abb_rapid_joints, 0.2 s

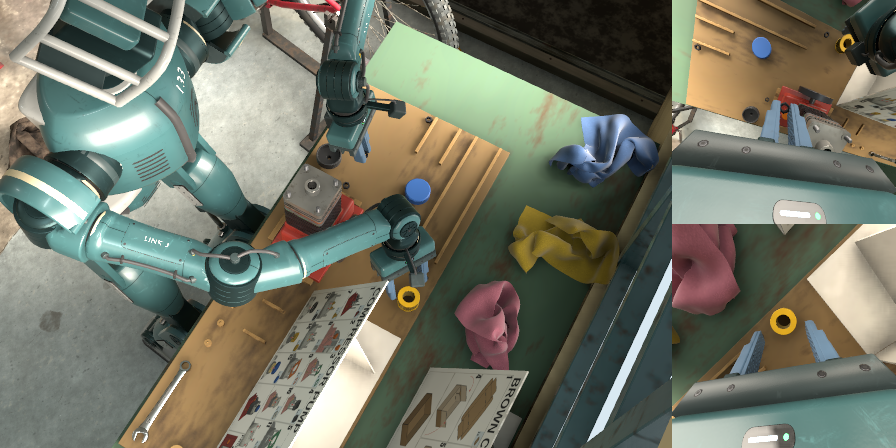R joints 85 -9 -102 49 -102 79 -88, 571 46 87, 22 -14 -97, -52 -86 0, 58. L joints 111 50 -99 124 93 -85 80, 403 176 247, 21 1 -98, 12 -99 2, 12. Torso joints 384. Base. Camera 750 -527 1696, -20 35 -91, 87 48 -1
T_ROB_R: MoveAbsJ [84.9,-8.5,-102.1,49.2,-101.7,78.5,-87.9], vmax, fine, tool0;
T_ROB_R: g_MoveTo 57.8;
T_ROB_L: MoveAbsJ [110.9,50.4,-99.0,124.3,92.9,-85.3,80.2], vmax, fine, tool0;
T_ROB_L: g_MoveTo 12.1;
Set_torso [384.5];
Set_base [0.0,0.0,0.0];

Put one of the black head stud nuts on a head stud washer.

T_ROB_L: MoveAbsJ [112.1,41.4,-97.2,124.4,93.8,-85.2,89.3], vmax, fine, tool0;
T_ROB_L: g_MoveTo 0.0;
Set_base [-0.1,0.0,0.0];
